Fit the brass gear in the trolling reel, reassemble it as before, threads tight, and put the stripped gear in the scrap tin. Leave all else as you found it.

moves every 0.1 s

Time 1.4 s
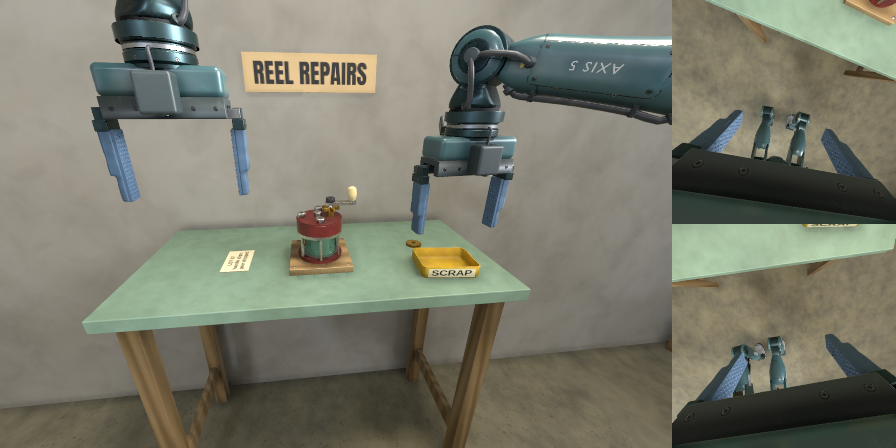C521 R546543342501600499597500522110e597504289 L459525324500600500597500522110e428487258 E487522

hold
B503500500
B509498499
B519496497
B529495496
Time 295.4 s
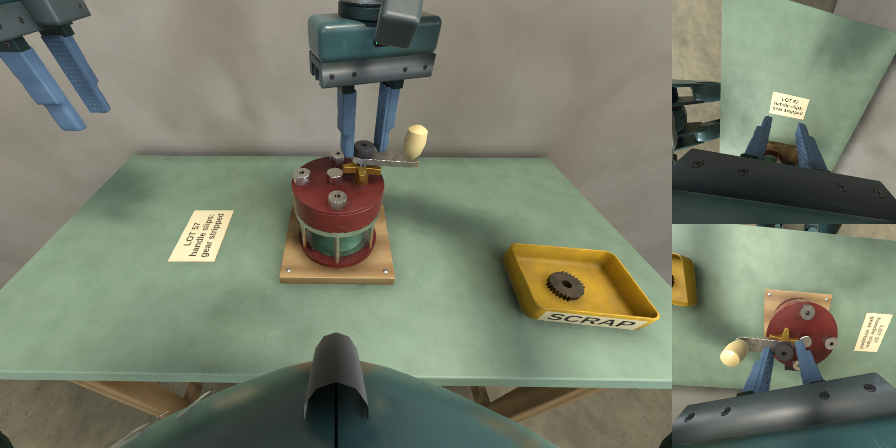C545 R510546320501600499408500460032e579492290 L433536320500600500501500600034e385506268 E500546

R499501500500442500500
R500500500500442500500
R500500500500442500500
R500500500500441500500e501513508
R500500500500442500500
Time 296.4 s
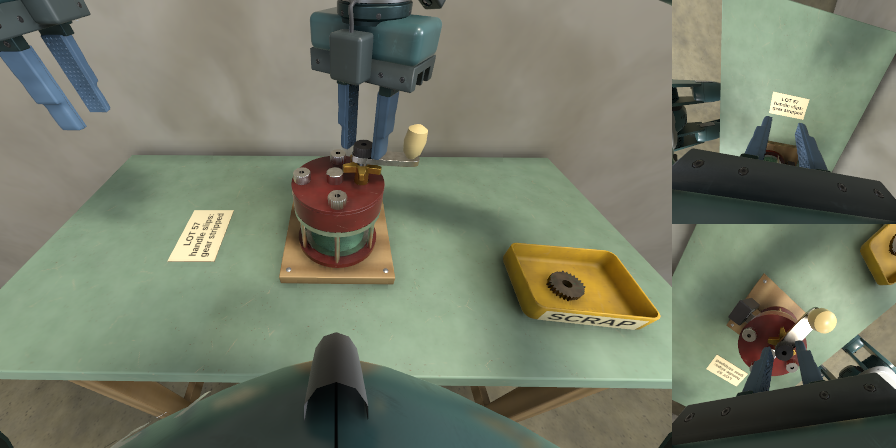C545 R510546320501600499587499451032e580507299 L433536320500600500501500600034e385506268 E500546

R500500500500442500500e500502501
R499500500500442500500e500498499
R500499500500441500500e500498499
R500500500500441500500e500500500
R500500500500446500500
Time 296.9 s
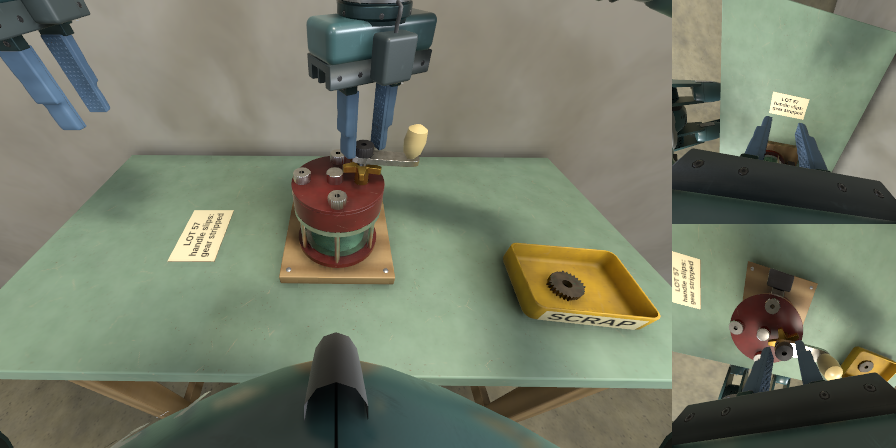C545 R510546320500600500582500557032e580507299 L433536320500600500501500600034e385506268 E500546

R500501500500467500500
R500500500500488500500
hold
hold
hold
hold
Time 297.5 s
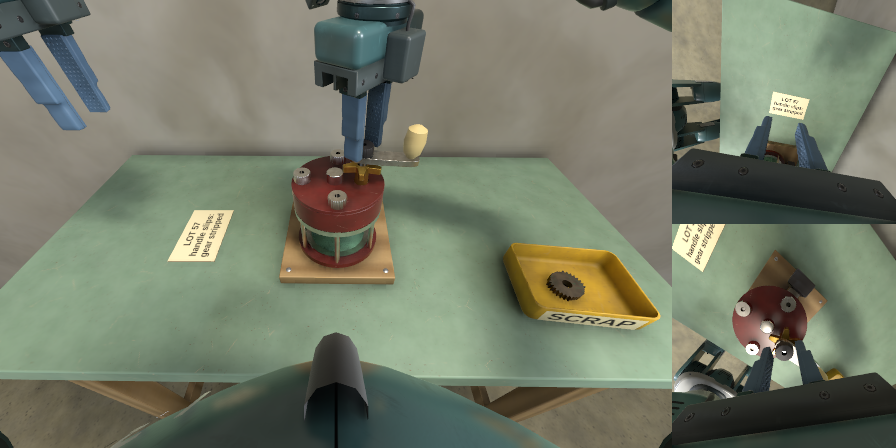C545 R510546320501600500561500579032e580509300 L433536320500600500501500600034e385506268 E500546

R500500500500525500468e500493497
R500500500500550500500
R500500500500558500500
R500500500500558500500e500486493
R500500500500558500500
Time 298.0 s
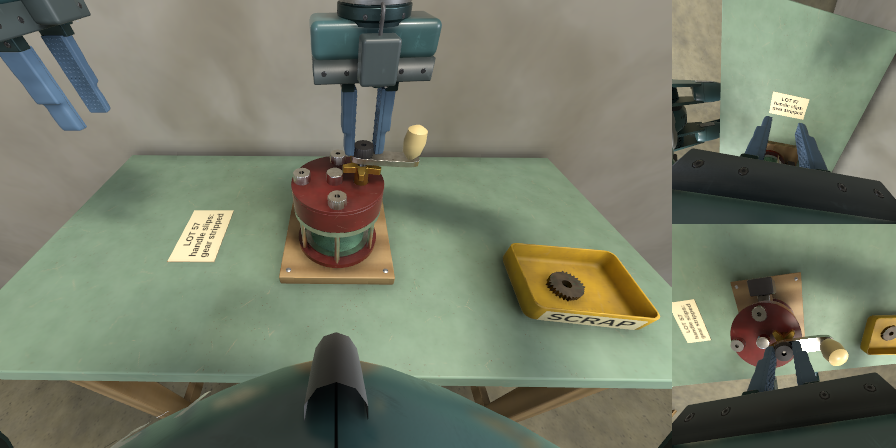C545 R510546320501600499600499499024e580504297 L433536320500600500501500600034e385506268 E500546

R500500500500558500500
R500500500500559500500e499486492
R499500500500559500500
R499501500500558500500
R499501500500558500500e497484490
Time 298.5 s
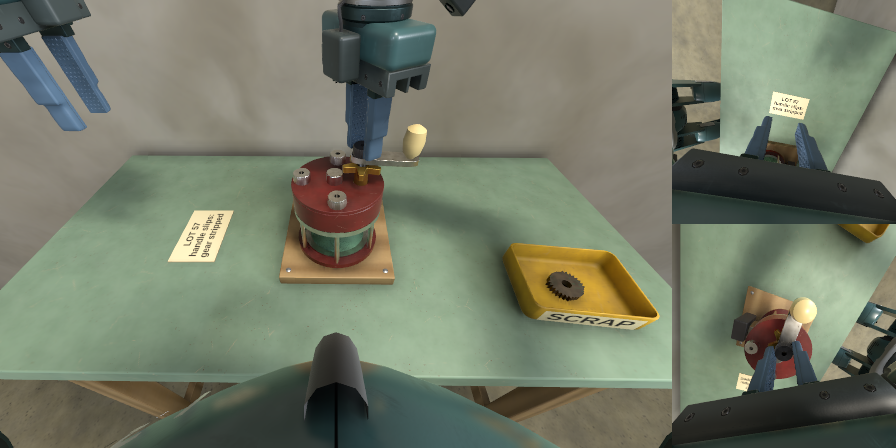C545 R510546320501600499543499410024e579497293 L433536320500600500501500600034e385507268 E500546

R499501500500558500500
R499501500500559500500
R499501500500559500500e494485489
R499501500500558500500
R499501501500558499500
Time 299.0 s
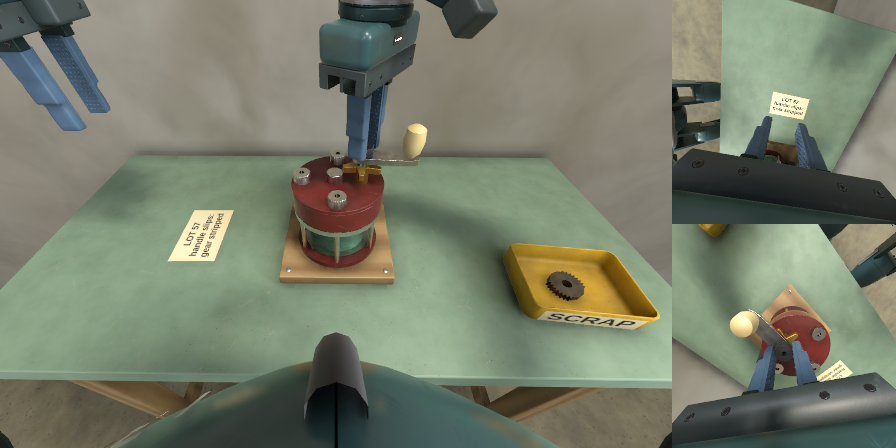C545 R510546320500600499438499422024e577489287 L433536320500600500501500600034e385506268 E500546

R499501501500558499500e490483487
R499501501501558500500
R499501501501558500500
R499501501501558499500
R500501501500559499500e484484483
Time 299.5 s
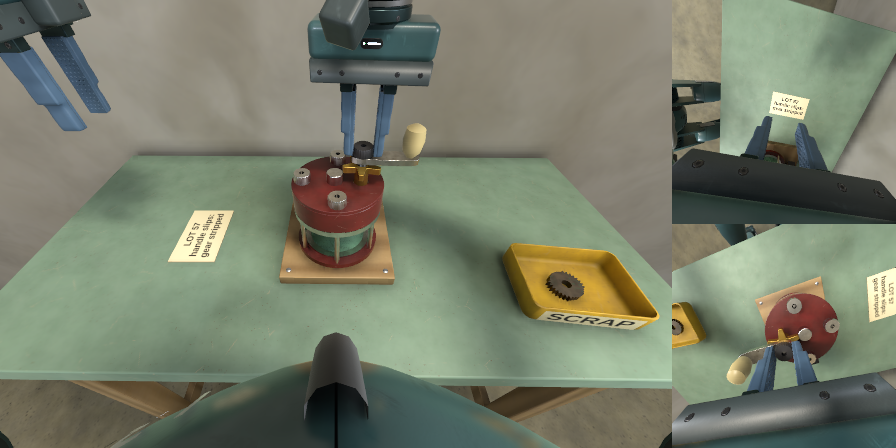C545 R510546320501600499402501521024e572480280 L433536320500600500501500600034e385506268 E500546

R500501501500559500500e488488487
R500501501501559499500e495496495
R500501501500558499500e498499500
R500501501500558500500e497498498
R500501501500558500500e497498497
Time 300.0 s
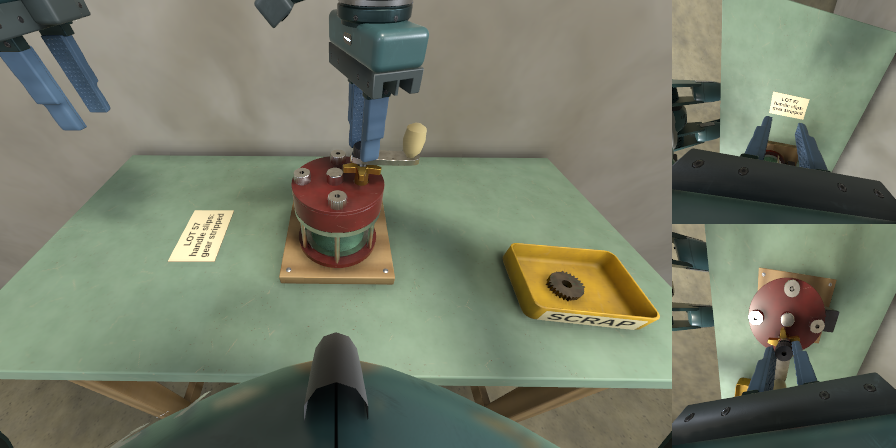C545 R510546320501600499465501594024e569477276 L433536320500600500501500600034e385506268 E500546

R501501501500555500500
R501501501500534500500
R501501501500512499500
hold
hold
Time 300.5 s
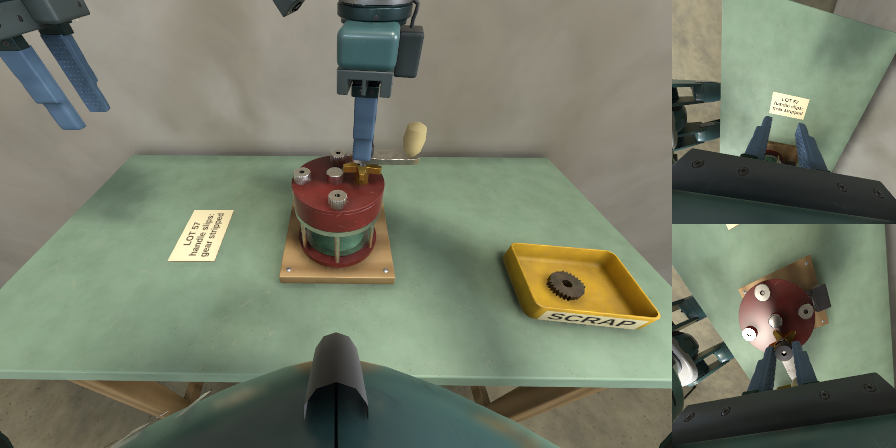C545 R510546320501600499517501598024e567475274 L433536320500600500501500600034e385506268 E500546

R500501500500475500510
R500501500500450500508
R501501500500442500500
R500500500500442500500
R500500500500441500500
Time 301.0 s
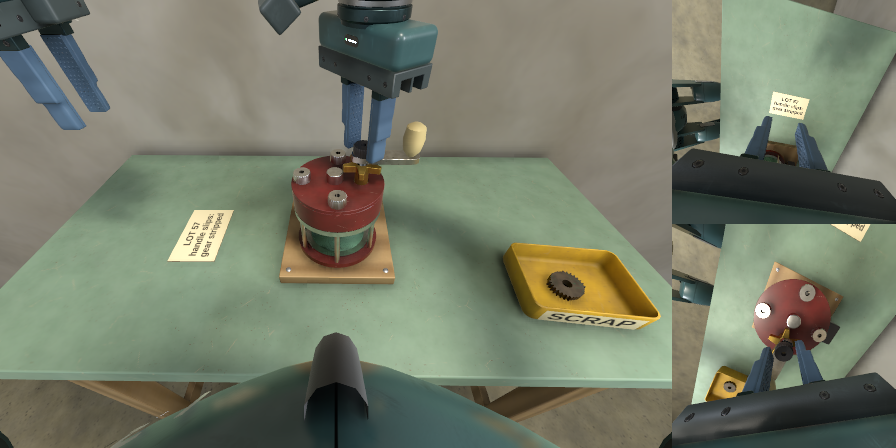C545 R510546320501600499432501573032e573481281 L433536320500600500501500600034e385506268 E500546

R500500501500441500500
R500500500500442500500
R500500500500442500500
R500500500500442500500e506513511
R500500500500442500500
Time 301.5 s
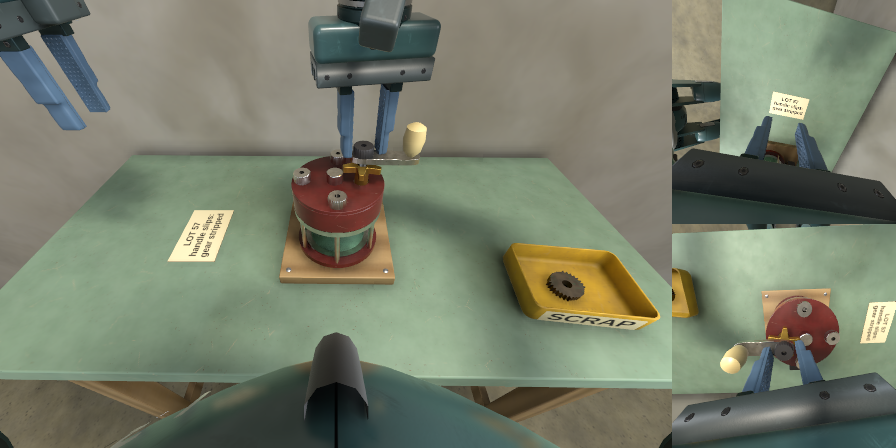C545 R510547320501600499404501471032e578490288 L433536320500600500501500600034e385507268 E500546

R500500499500442500500
R500501500500442500500
R500500500499442500500e502514509
R500500500499441500500
R499500500500441500500
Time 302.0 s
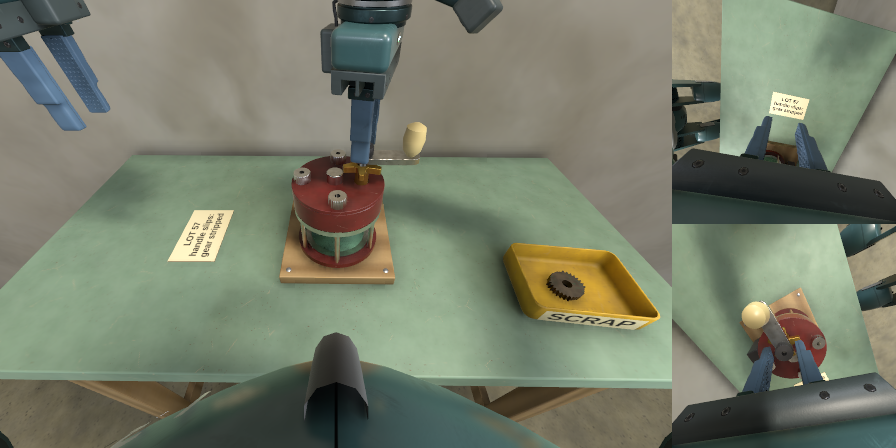C545 R510546320501600499484499401032e580498294 L433536320500600500501500600034e385506268 E500546

R500501500500446500500e501511507
R500500500500466500500
hold
hold
hold
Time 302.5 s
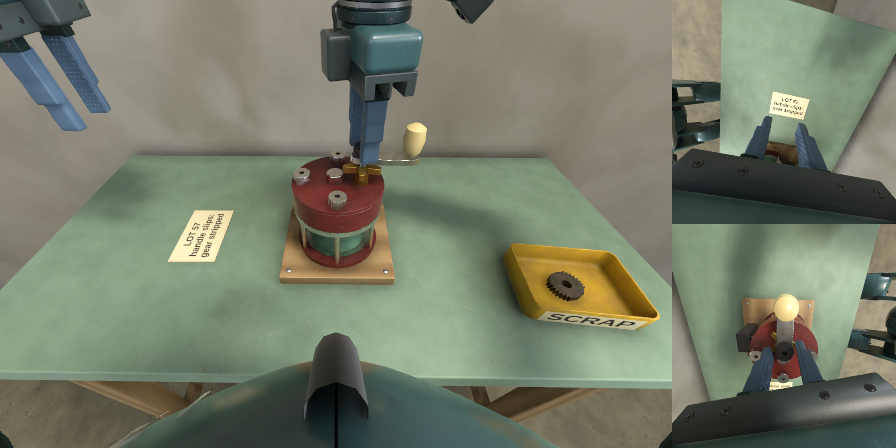C545 R510547320501600500525499403032e580502296 L433536320500600500501500600034e385506268 E500546

R500501500500524500468
R500500499500548500500
R500500499500556500500
R500499500500557500500e498484490
R500499500500557500500
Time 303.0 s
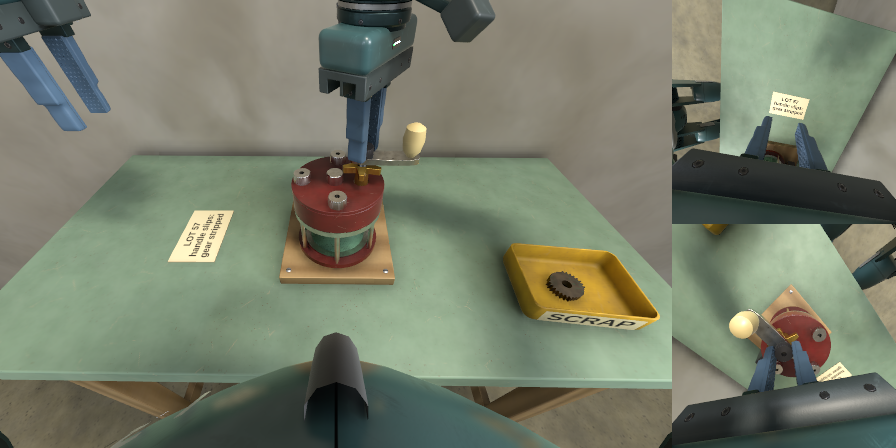C545 R510547320501600499440500420023e579497293 L433536320500600500501500600034e385507268 E500546

R500499500501557500500
R500499500501557500500
R500499500500557500500e495483487
R500499500500557500500
R500499500500557500500
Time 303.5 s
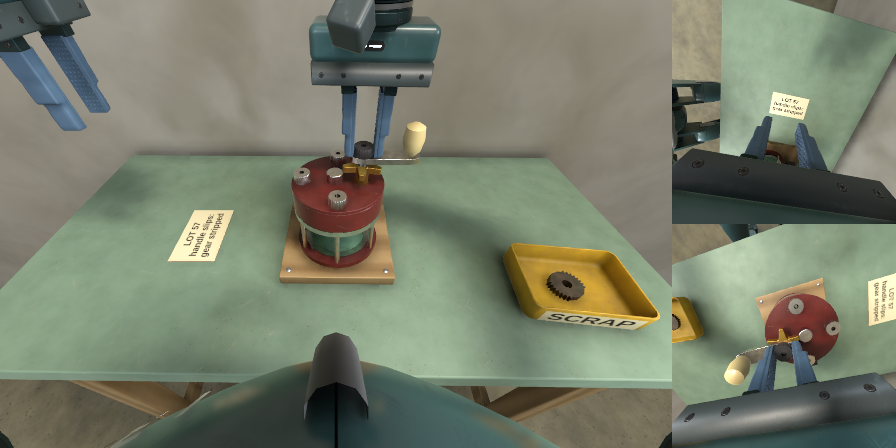C545 R510547320500600499401501516023e577488287 L433536320500600500501500600034e385506268 E500546

R500500500500557500500
R500500500500557499500
R500500500500558499500e488483484
R500499500500558500500
R500499500500558500500
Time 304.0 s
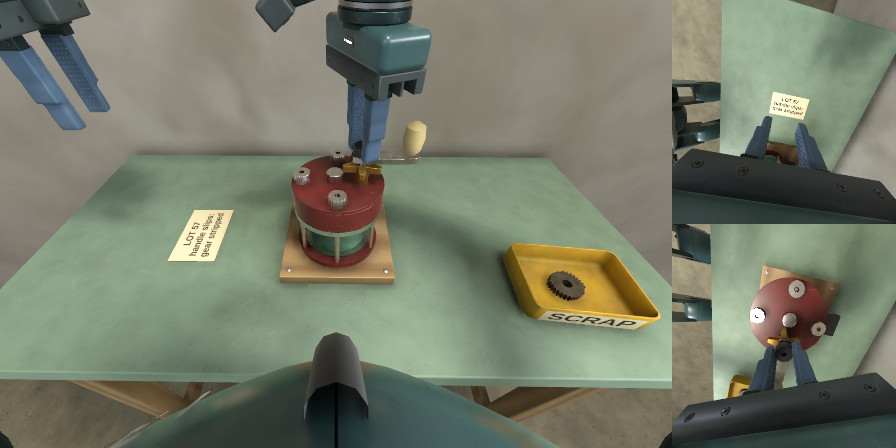C545 R510547320501600499468501595023e572480279 L433536320500600500501500600034e385506268 E500546

R500499500500554500500
R500499500500534500500
R500500500500512500500
hold
hold
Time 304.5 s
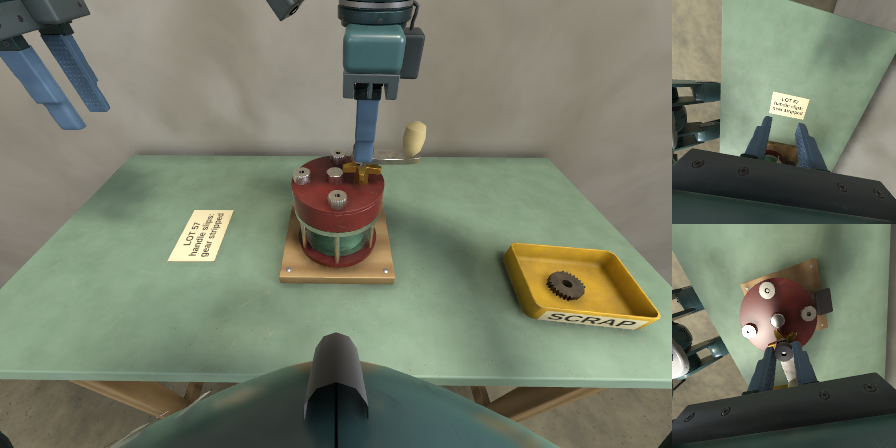C545 R510547320501600499508501600024e569476276 L433536320500600500501500600034e385506268 E500546

R500500500500516500500
R500500500500529500500
R500500500500521499500
hold
hold
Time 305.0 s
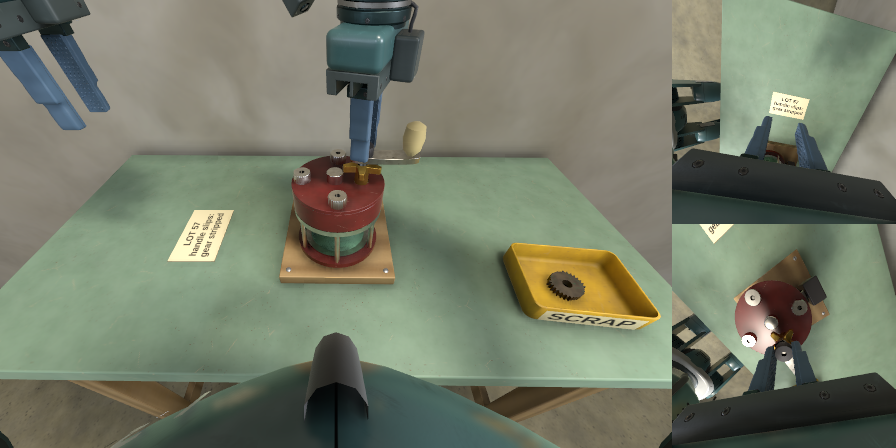C545 R510547320501600499536501593022e566474273 L433536320500600500501500600034e385506268 E500546

R500500500500500501510
hold
hold
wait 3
R500498500
R500491500
